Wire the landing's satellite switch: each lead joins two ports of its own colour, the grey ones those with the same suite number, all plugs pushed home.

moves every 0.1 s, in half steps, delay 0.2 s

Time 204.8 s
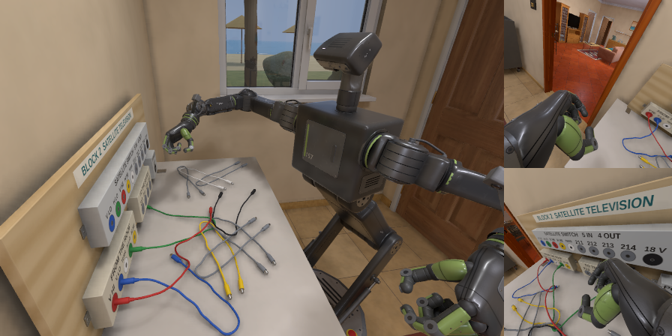C526 R439588454531564430409499458010t517529607i517565608m506543574r490540566l478539560e496563555 L549579309430564533541499591010t517471606i517435608m506456574r490460566l478461559e658571346

L439520510494512486500
L434522513494514484500
L429526517494516484500
L425530523492516483500
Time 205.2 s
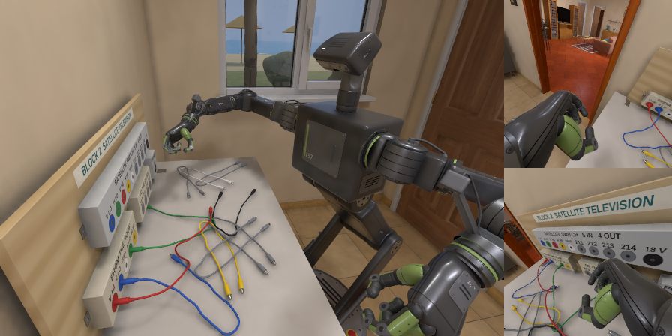C526 R439588454532564430409499459010t517529607i517565608m506543574r490540566l478539560e496563555 L537583311441572536549498587010t517471606i517435608m506456574r490460566l478461559e648566335

L421532530492518483500
L417534537492518483500
L415538543490518483500
L415540551490520485500
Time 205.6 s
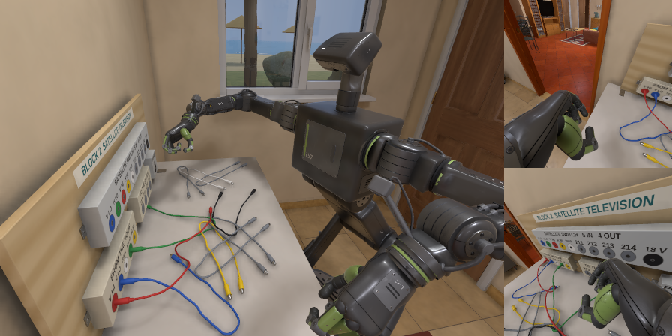C526 R439588454532564430409500459010t517529607i517565608m506543574r490540566l478539560e496563555 L520591316456581539560495580010t517471606i517435608m506456574r490460566l478461559e630563323

L414544561490520485500
L415546567489520487500
L418548579491520489500
L422548586490520491500
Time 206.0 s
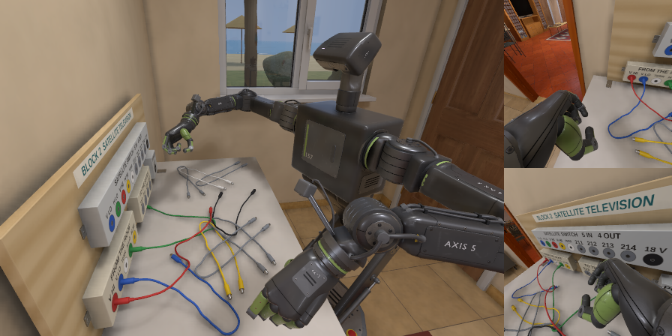C526 R439589454532564430409500459010t517529607i517565608m506543574r490540566l478539560e496563555 L501601329472588538571493570010t517471606i517435608m506456574r490460566l478461559e606563316

L426546594490522493500
L432546603491522493500
L438544611493522496500
L443544615493520496500
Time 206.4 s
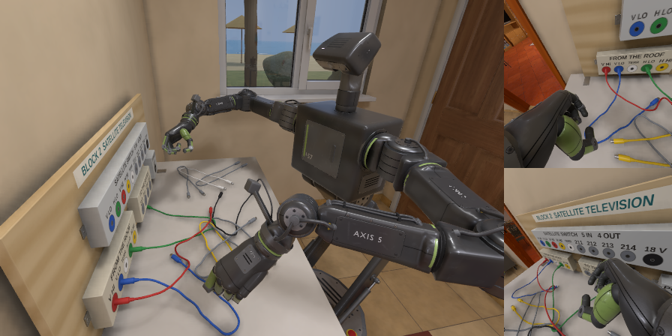C526 R439589454532564430409500459010t517529607i517565608m506543574r490540566l478539560e496563555 L484612348485593535581492558010t517471606i517435608m506456574r490460566l478461559e581566316

L450542619494520498500
L460536622496520501500
L468532622496520501500
L474528622497520503500
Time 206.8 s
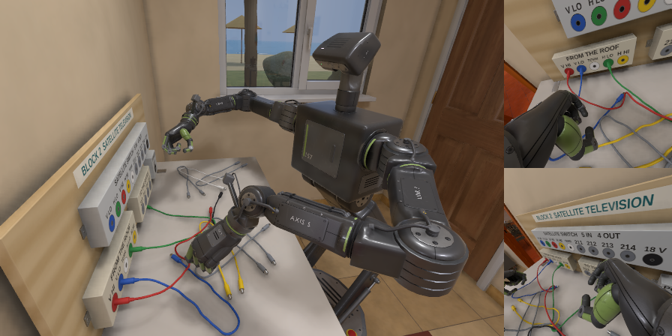C526 R439589454532564430409500458010t517529607i517565608m506543574r490540566l478539560e496563555 L472622374493594532589492544010t517471606i517435608m506456574r490460566l478461559e558572325

L481524619499518504500
L487520615499516504500
L492514612499514504500
L498510605501514504500
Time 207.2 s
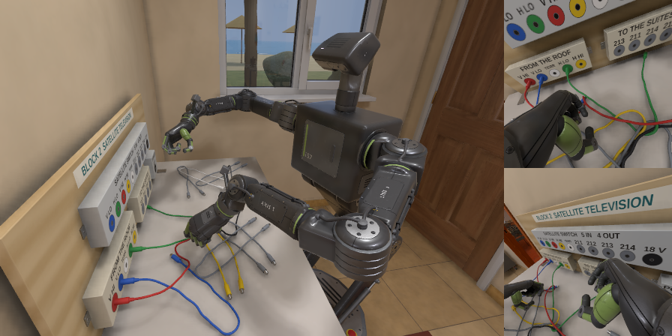C526 R439589454532564430409500458010t517529607i517565608m506543574r490540566l478539560e496563555 L467629402496595531595494531010t517471606i517435608m506456574r490460566l478461559e542578337

L502508596501512504500
L504506588503510505500
L508502577503510505500
L508498567503510505500
